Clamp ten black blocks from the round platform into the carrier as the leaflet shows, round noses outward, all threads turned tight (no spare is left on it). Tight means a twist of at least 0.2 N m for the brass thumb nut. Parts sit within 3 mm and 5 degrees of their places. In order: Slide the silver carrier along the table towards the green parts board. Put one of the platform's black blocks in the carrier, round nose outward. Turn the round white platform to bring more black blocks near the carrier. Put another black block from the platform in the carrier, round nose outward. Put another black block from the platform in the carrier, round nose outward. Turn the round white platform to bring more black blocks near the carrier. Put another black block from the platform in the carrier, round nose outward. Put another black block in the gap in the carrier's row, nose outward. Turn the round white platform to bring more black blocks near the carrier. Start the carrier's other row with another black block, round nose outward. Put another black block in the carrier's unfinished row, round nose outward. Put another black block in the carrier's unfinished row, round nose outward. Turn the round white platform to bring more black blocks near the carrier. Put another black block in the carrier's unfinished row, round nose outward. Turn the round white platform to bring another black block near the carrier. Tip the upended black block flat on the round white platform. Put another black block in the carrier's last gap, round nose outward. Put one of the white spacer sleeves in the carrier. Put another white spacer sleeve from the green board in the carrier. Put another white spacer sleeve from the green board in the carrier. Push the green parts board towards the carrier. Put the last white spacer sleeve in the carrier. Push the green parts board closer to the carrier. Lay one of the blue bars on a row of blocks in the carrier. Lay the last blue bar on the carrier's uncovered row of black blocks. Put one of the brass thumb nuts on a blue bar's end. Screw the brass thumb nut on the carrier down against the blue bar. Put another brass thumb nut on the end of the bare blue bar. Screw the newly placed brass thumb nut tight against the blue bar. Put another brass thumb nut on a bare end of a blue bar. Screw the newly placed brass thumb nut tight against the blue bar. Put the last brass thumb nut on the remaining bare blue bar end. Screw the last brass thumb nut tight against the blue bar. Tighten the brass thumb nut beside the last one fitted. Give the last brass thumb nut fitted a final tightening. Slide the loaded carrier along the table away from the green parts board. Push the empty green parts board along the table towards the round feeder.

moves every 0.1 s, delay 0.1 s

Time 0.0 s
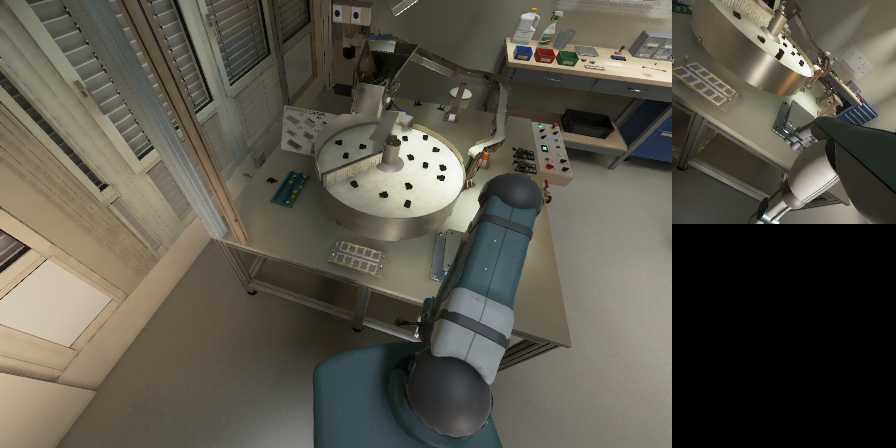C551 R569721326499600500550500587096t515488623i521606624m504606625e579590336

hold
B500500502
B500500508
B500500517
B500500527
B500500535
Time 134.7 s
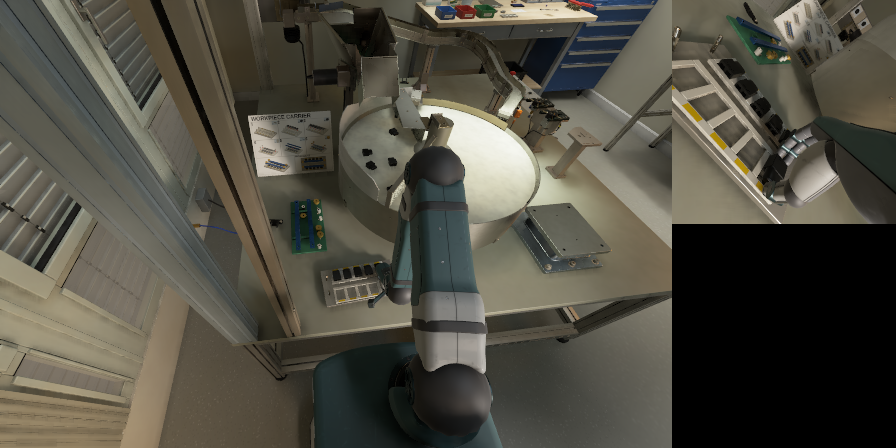C551 R542719358519598506480498598034t515520624i524569625m507570625e543580343

R500497500t500496500i500505500m500505500
R500488500t500491500i500513500m500513500
R500476501t500483500i500519500m500519500
R500462503500500500500t500488500m500515500
R500452506
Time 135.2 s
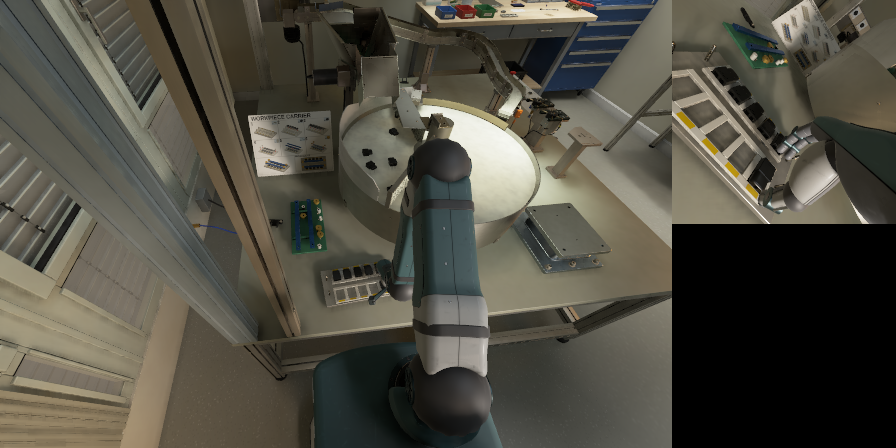C551 R542712358519598505480498598062t515508625i524585626m507585626e542575340

R499447507i500502500m499502500
R499446508500500501500
R500446509
R500446509501501501500
R500447509
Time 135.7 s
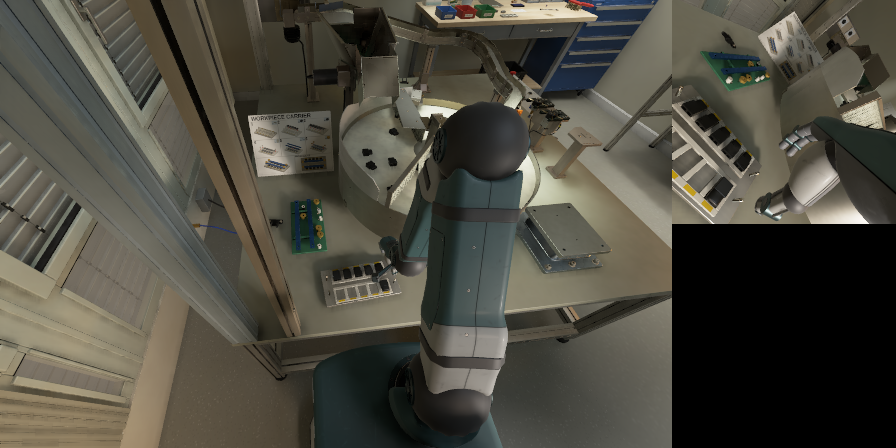C551 R542684362518598506480498598070t515504625i524589626m506590626e541548318

R499447509
R499446509
R500446509
R500447511500501501500
R499448513501501501500
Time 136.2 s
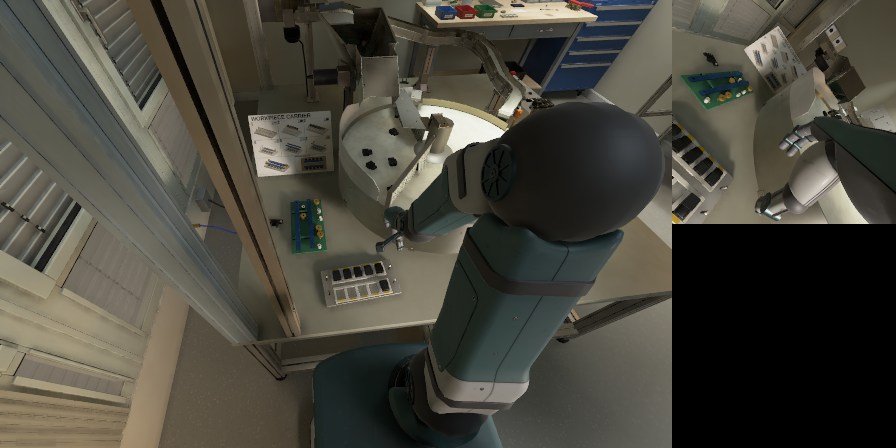C551 R542655367518598507481497598070t515504625i524589626m506590626e540532288

R499450518501501501500
R498452524501501501500
R497458533501502502500
R497465540502502503500
R496474546503502503500
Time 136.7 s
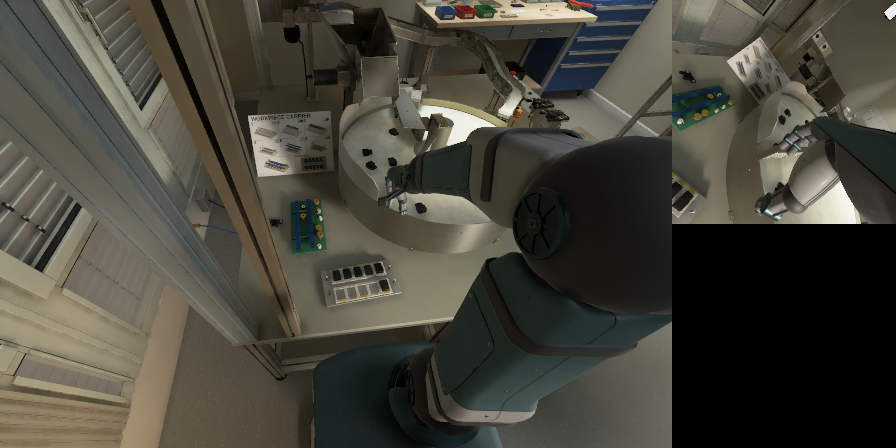C551 R541630380515599508484494599070t515504625i524589626m506590626e539529275

R496482549503502503500
R495490552503503503500
R495496554504503504500
R495500554504503504500
R495503554504503503500
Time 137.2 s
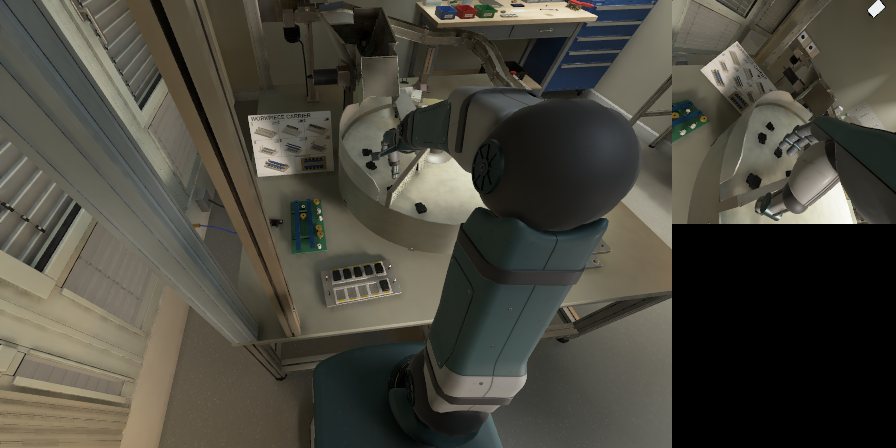C551 R538623407509599512489489599070t515504625i524589626m506590626e539533291

R495507553504503503500
R496512552504503503500
R496518550504503503500
R496524548503503503500
R496532544503502503500
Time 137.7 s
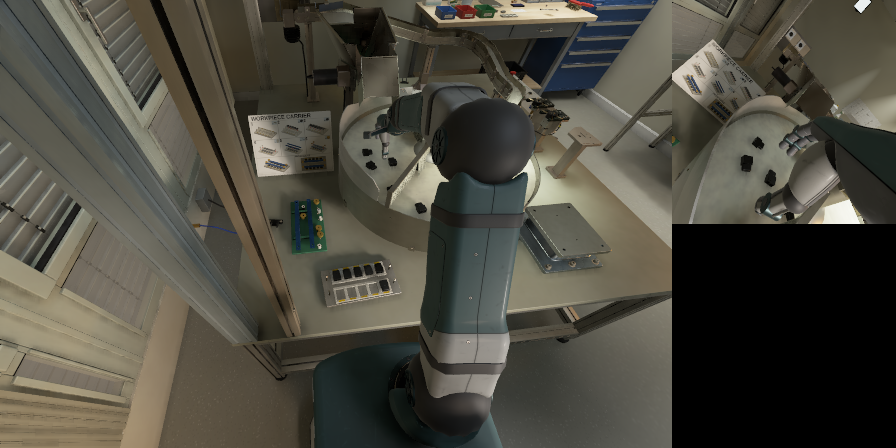C551 R536629434504599516495484599070t515504625i524589626m506590626e539544314

R496537539504502503500
R497540533503502503500
R498540528503502502500
R498535521
R499527513502501501500
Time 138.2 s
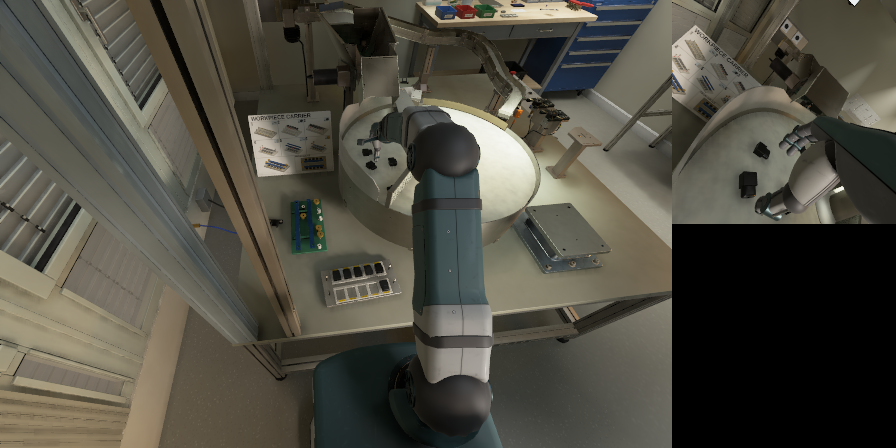C551 R535648453500598520499480598070t515504625i524589626m506590626e539563333

R499514506
R500505502
hold
hold
R492505508500499500500
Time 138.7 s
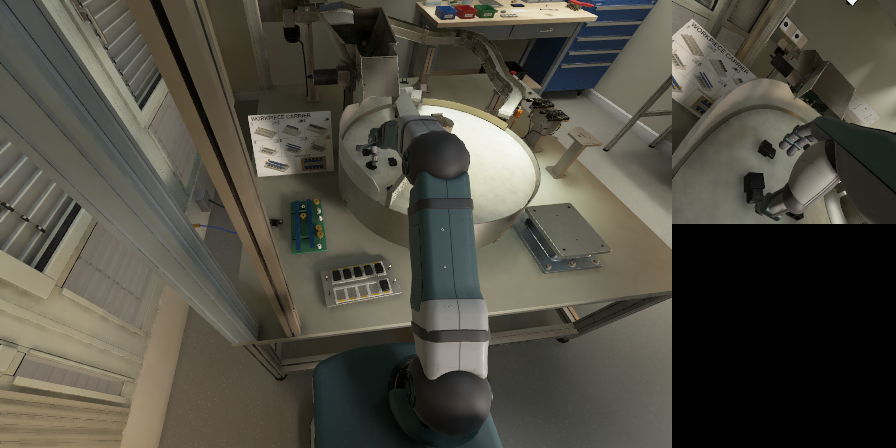C551 R534654455500598521500479598070t515504625i524589626m506590626e538569337

R484510516500497500500
R480515520500497500500
R482516519500498500500
R490517511
R497517506
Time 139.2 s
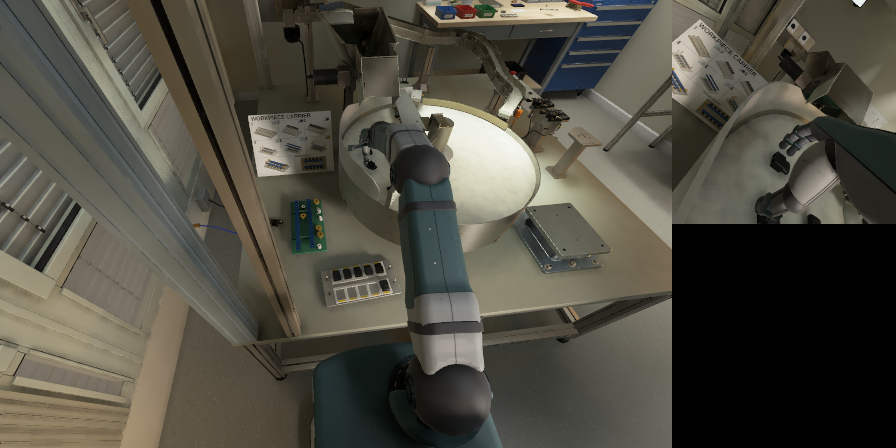C551 R527660463499598520496480598070t515504625i524589626m506590626e536579343

R503512507
R507505511
R509500513501501500500
R509499512
R504495508500501500500
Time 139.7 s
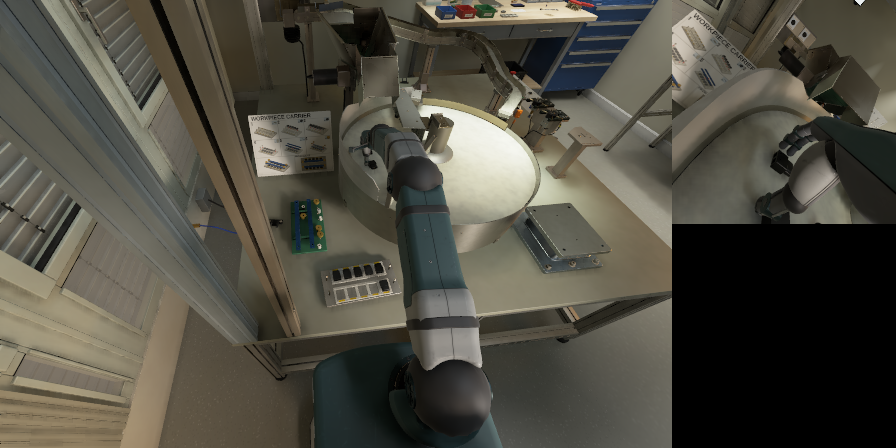C551 R529664468499598521497479598070t515504625i524589626m506590626e536588346

R500490502500500500500
R500487496499499499500
R504487490498498497500
R509491481495495494500
R513497473493493491500
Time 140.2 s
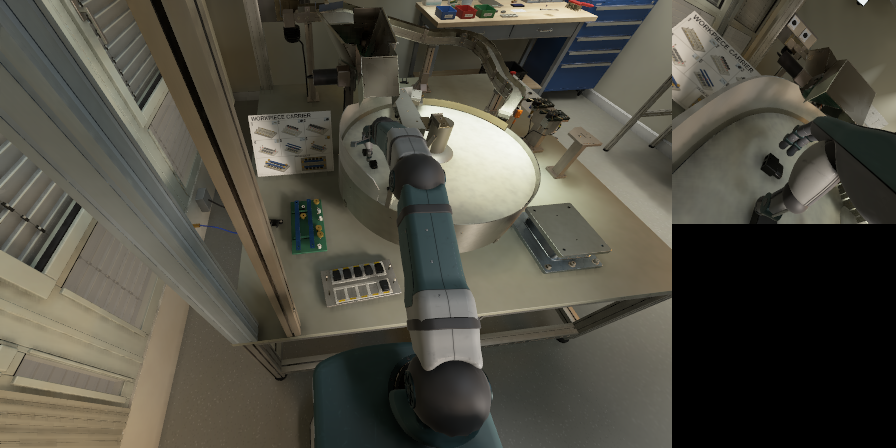C551 R531659467502598519495481598070t515504625i524589626m506590626e537586345

R513499474493493492500
R510499479494495494500
R505500489496497496500
R502500496
R500500500499500500500
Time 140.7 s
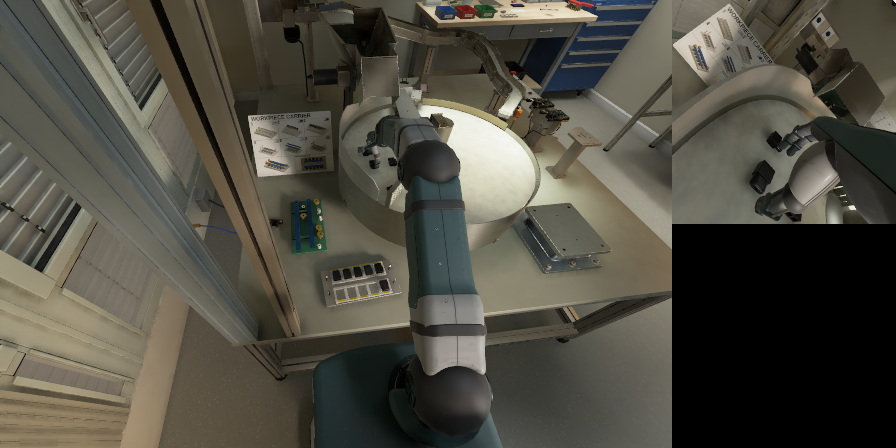C551 R536658456512599510484492598070t515504625i524589626m506590626e538576341

R500500500
R500502500t500506500i500495500m500494500
R501508500t500502500i499500500m500499500
R502515500t500506500i499498500m500497499
R501518500i500496500m500495500
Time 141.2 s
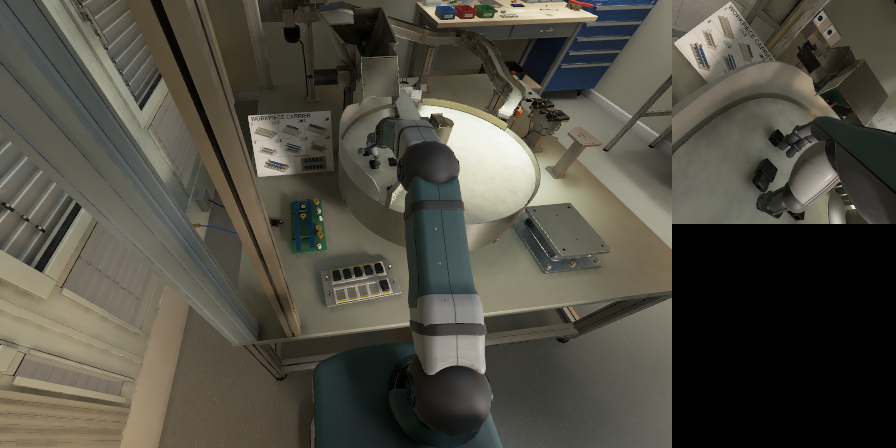C551 R536661456512599509484492598065t515507625i524587626m506587626e538576342

R500516500t500504500i500496500
R500509500t500504500i500496500m500495500
Rt500504500i500496500m500497500
R500500500t499500500i500500499m500499500
Rt500504500i500498500m500497500
Rt500505500i500494500m501494500
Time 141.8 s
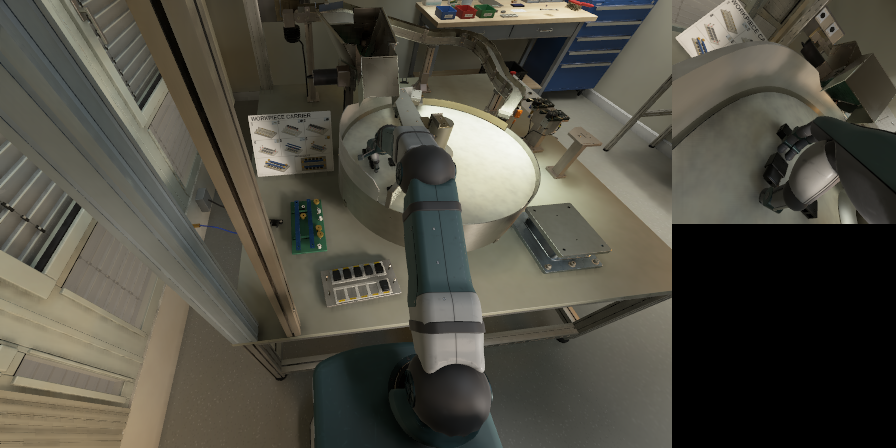C551 R536666456512599510485492598053t515513625i524581625m506580625e538579343

Rt500511500i500488500m501488500
Rt500511500i500488500m500488500
Rt500510500i500493500m500494500
Rt500500499i500499500
Rt500504499i500499500m500497499
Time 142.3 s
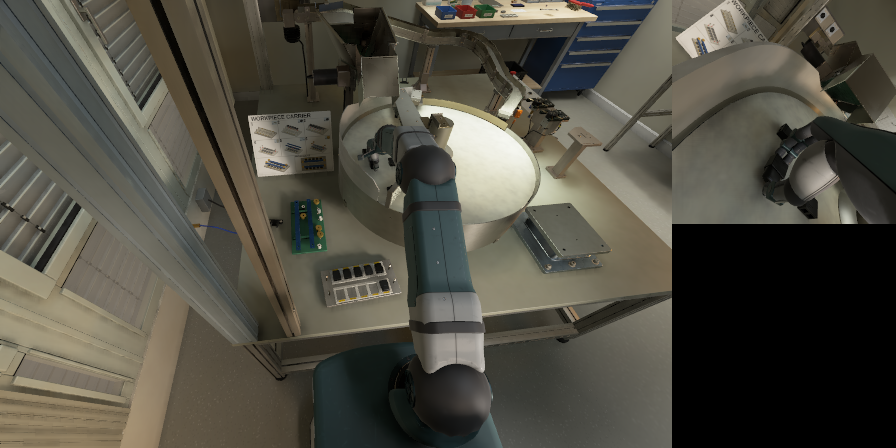C551 R536666456512599510484492598035t515521625i524571626m507570626e538579343

Rt500508498i500497499m500495498
Rt501512498i499496499m500494498
R500499500t501511498i499496499
R500492500t501512498i499495499m499493498
R500485500
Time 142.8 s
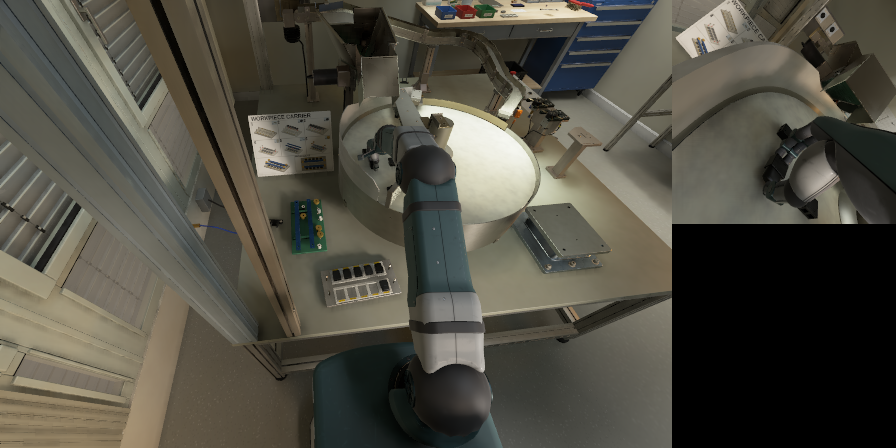C551 R536666456512599509484492598034t515521624i523571625m507570626e538579343

R500482500
R501484500
R501490500
hold
hold
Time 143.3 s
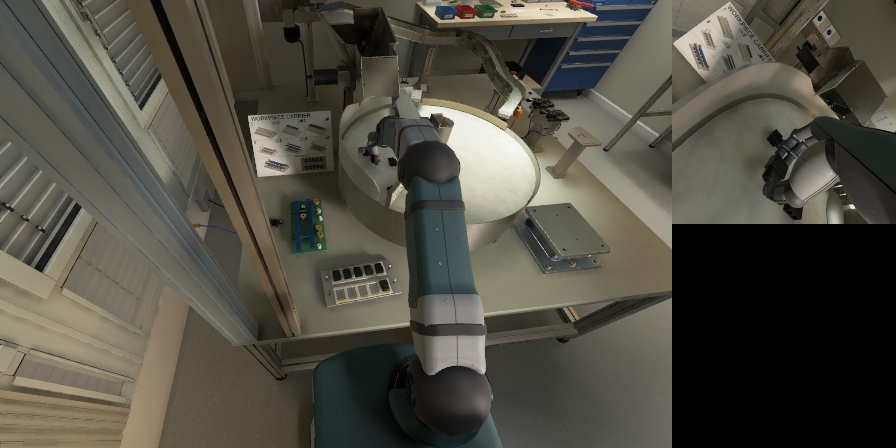C551 R537659456512599509485492598034t515521624i523571625m506569626e539576341

hold
R500489494
R499478488500499500500
R499467480
R499463474499499499500
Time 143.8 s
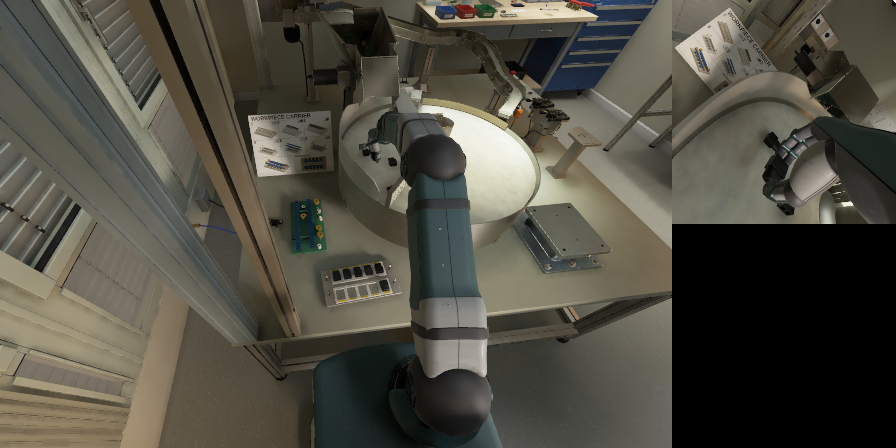C551 R536653453512599510484492598034t515521624i523571625m506569626e538571339

R499461468
R499463462
R499468457498499499500
R499474453t500511498i500495499m500494498
R498481451498499499500
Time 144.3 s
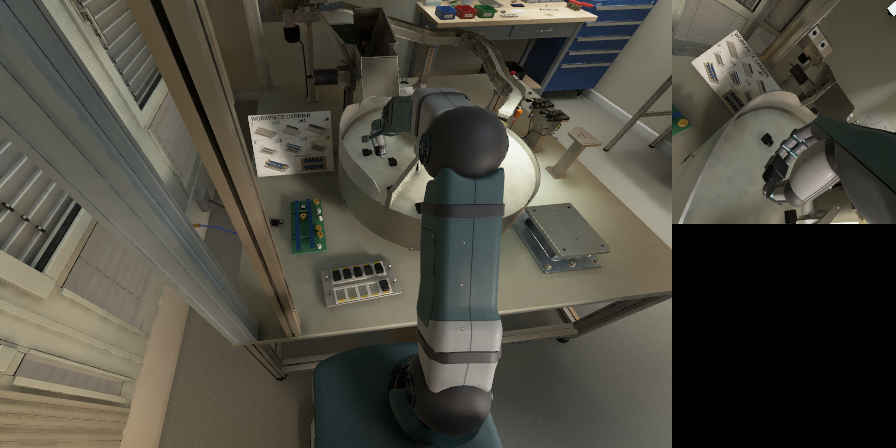C551 R536634434513599509482493598034t515521624i523571625m506569626e538551322

R498486449498499499500
R498492447498498499500
R498496446
R498499446498499499500
R499502447497498499500
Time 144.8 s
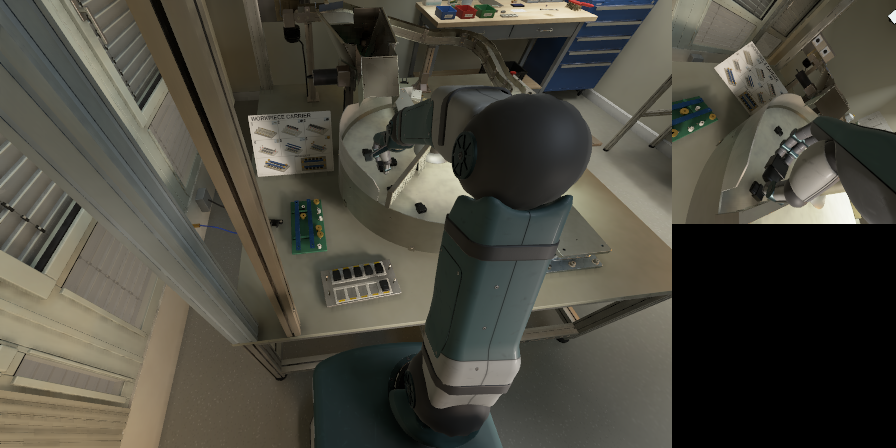C551 R534628406514599509480494598034t515521624i524570625m506569626e538536299

R499507447
R499512448498499499500
R498519451498498499500
R498526455
R499535462498499500500
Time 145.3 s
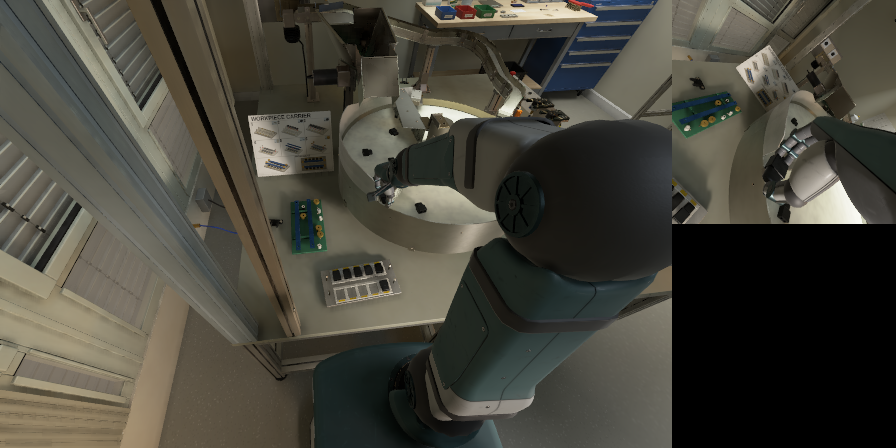C551 R533635379515599507476497597034t515521624i524570625m506569626e538530280

R499542468498499500500
R499547475
R499550481499499500500
R499552486
R499552489
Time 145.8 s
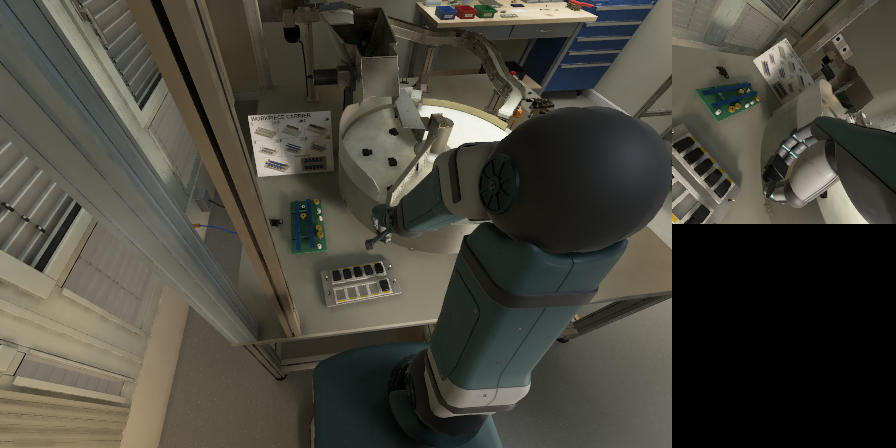C551 R533658365515599505475499597034t515521624i524570625m506569626e538531285

R499552491500499500500
R500552491
R500553490
R500553490
R499552490500499500500
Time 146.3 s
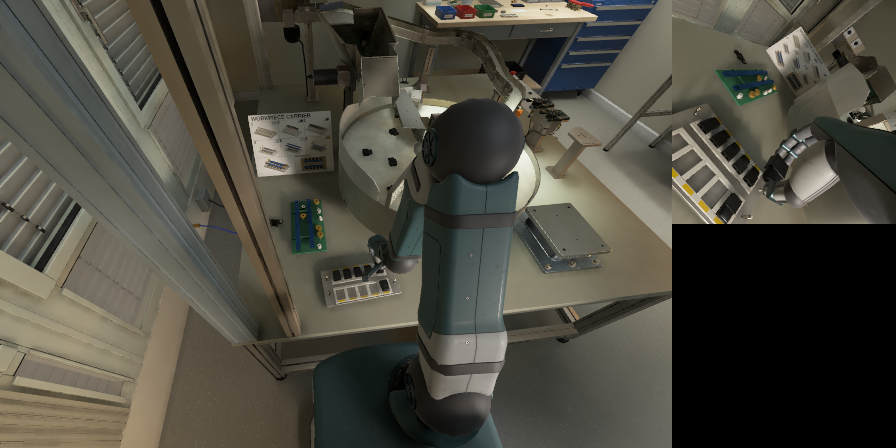C551 R532686360516599505474499597034t515521624i524570625m506569626e536545314

R499551490
R500549491
R500544493
R500535496
R500525498
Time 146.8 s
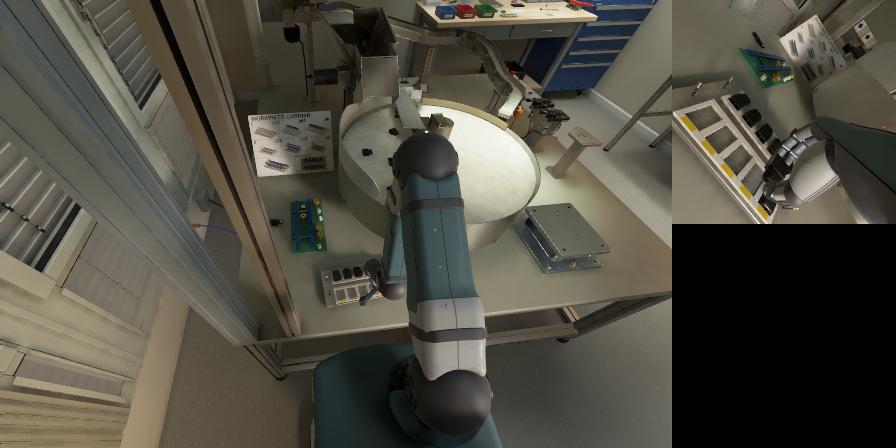C551 R532712355516599505474499596034t515521624i524570625m506569626e535570338

R500513499
hold
hold
hold
R500501500
R501503500500501500500
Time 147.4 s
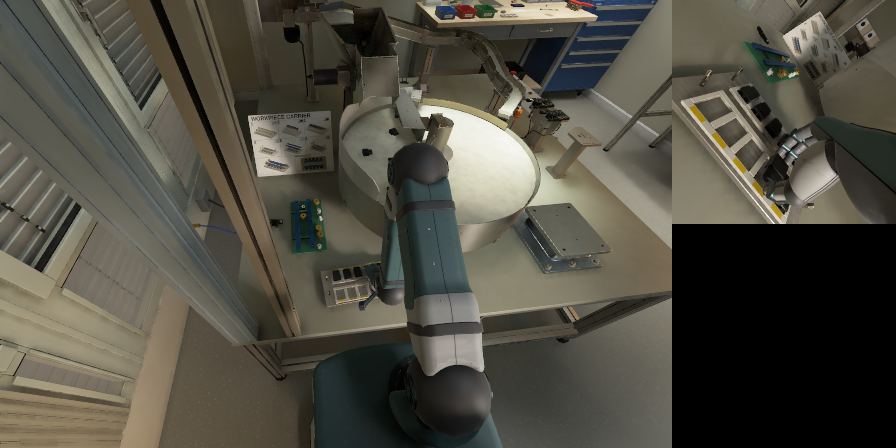C551 R532717355516599505474499596034t515521624i524570625m506569626e534578342

R502505500501501501500
R501504500
R500503500
R499502500
R498502500
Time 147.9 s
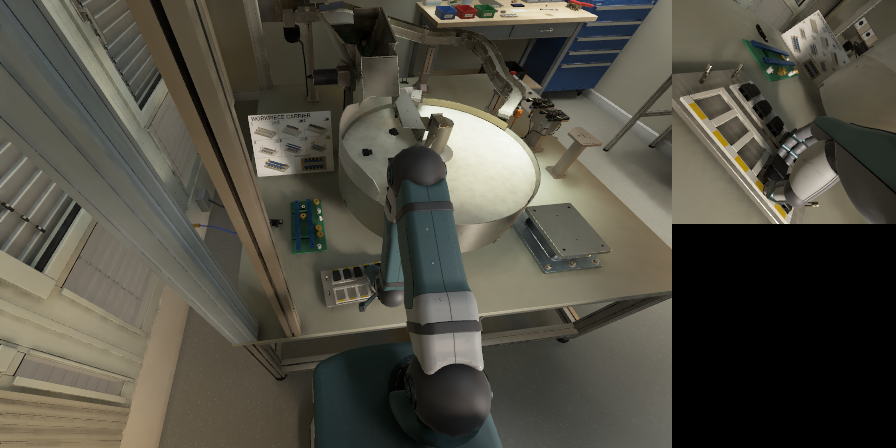C551 R532719355515599506475498597034t515521624i524570625m506569625e535580343

hold
R499501500
R499501501
R500501501
hold
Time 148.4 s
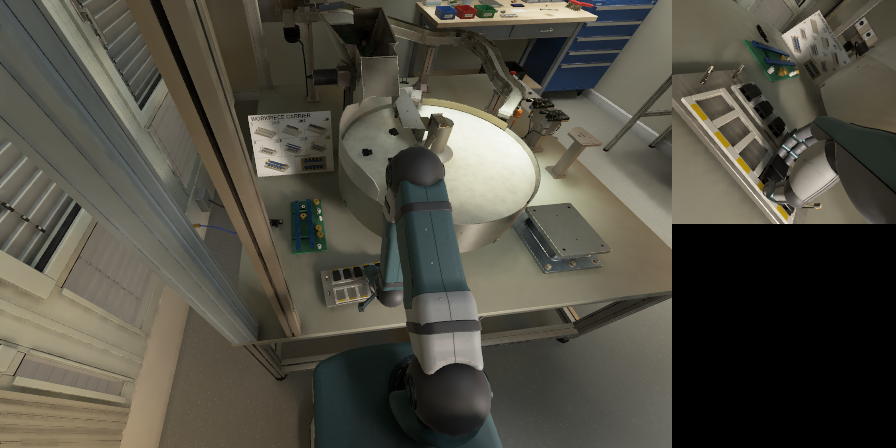C551 R532719356515599506474498597034t515521624i524570625m506569625e534581343

hold
R501502500
hold
hold
R500501501
R501499501
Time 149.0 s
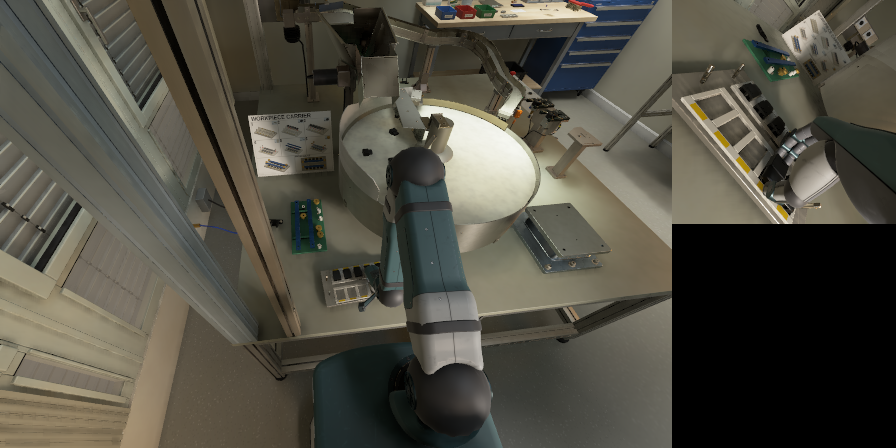C551 R532719356515599506475498597034t515521624i524570625m506569625e534581343

R502497500500501500500
R503497500500502501500
R502499500
R500502500t499512497
hold
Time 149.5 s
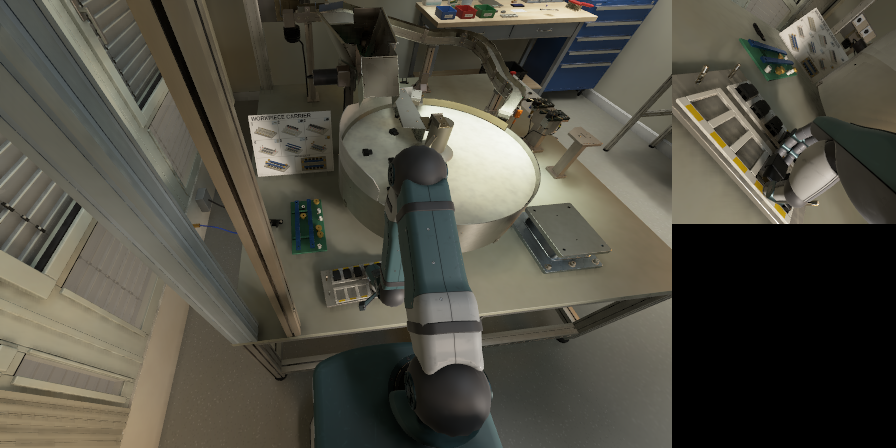C551 R533718356514599506476498597034t515521624i524570625m506569625e535580343

R499502500500499500500
hold
R499501500
R499501501
Rt501511498
R500502501
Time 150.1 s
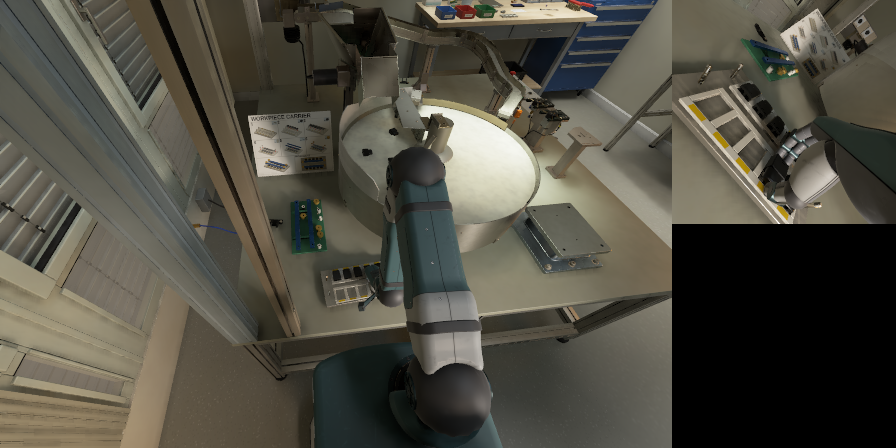C551 R532719356514599506476498597034t514521624i524570625m506569625e534581343

R501502501
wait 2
Rt500507499i499498500m500497499
R500501501t500501500i500499500m500499500
R501500501t500498500i500502500m500502500
R501498501t500497500i500504500m500504500
R501488500t500493500i500509500m500511500
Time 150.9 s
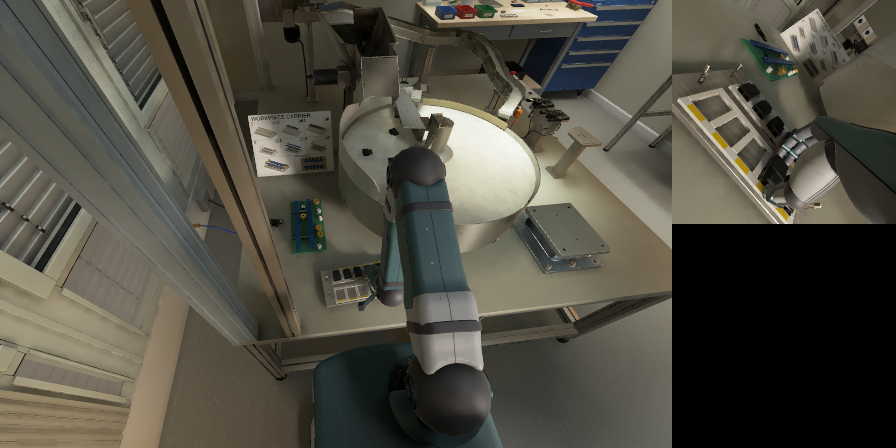C551 R532719356514599506476498597037t514518624i524570625m506570625e534581343

R501476501500501500500t501483500i500518500m500519500
R505463505500502501500t501487500
R508455509501504501500
R510451512501505501500
R511450513501505501500
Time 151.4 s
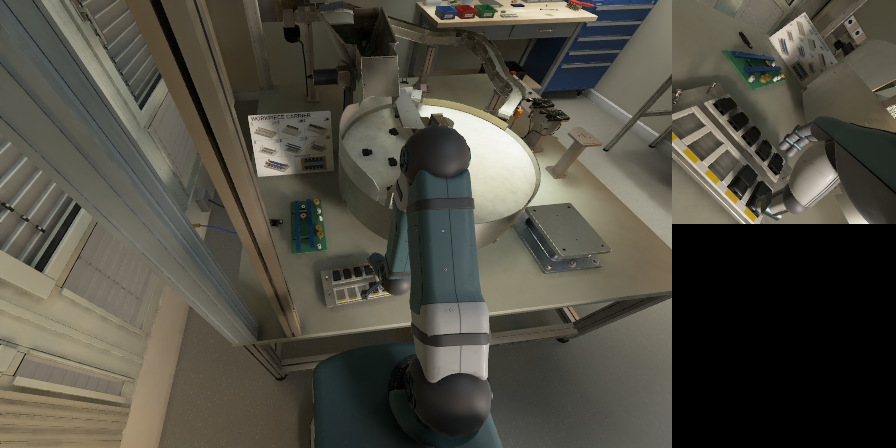C551 R534702358513599506480497598070t515504624i524589625m506589625e536565335

R512450513501505501500
R513450514502505501500t500501500
R514451516502506501500
R515453518502506502500
R518455521502507502500
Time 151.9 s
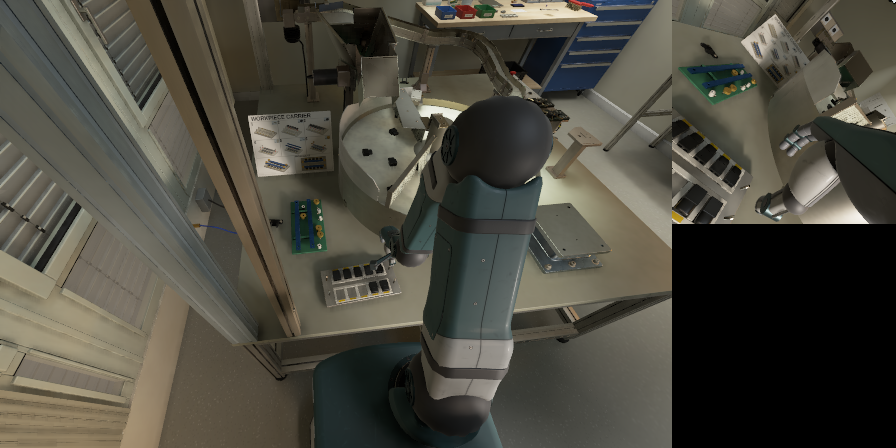C551 R541676366512599508489493599070t515504624i524589625m506589625e540542311

R522459525503508502500
R526465530503510503500
R529471533504510503500
R532478536505511503500
R534485538505511503500
